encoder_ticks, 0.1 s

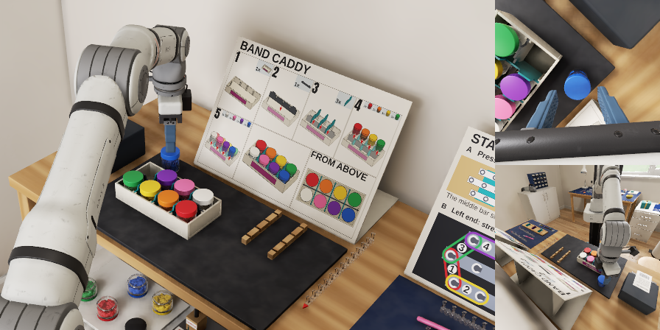R joints -5 61 52 0 67 74, 780 67 90, 0 0 -100, 94 35 0, 55. Torso joints 514. Camera -441 -355 954, 80 16 -58, 23 -97 5
1988,2741,2644,2051,2807,2895,55,514

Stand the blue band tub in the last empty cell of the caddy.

1988,2745,2645,2051,2803,2895,55,514
